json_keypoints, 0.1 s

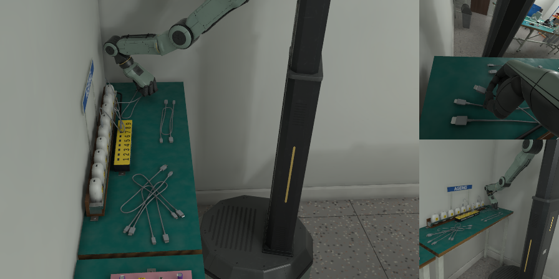R 539 -178 24, 0 -28 -96, -93 36 -11, 0, tips 22 47 129, 25 64 131, 8 53 82, -13 49 73. Base. Camera -9 1732 1114, 11 -82 -56, -99 -16 4
{"arm": {"points": [538.8, -144.7, 139.4, 548.3, -181.9, 25.3, 529.8, -174.7, 23.1], "thumb": [22.2, 47.1, 128.9], "index": [25.2, 64.1, 131.3], "middle": [7.7, 52.9, 82.2], "ring": [-13.3, 48.5, 72.7]}, "base": [0.0, 0.0, 0.000]}

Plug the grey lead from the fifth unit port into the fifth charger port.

{"arm": {"points": [538.9, -144.8, 140.6, 548.3, -182.1, 26.5, 529.8, -174.9, 24.3], "thumb": [23.0, 52.3, 126.1], "index": [26.1, 58.4, 128.3], "middle": [8.2, 52.9, 78.4], "ring": [-13.3, 49.5, 70.6]}, "base": [-0.2, 0.0, 0.000]}
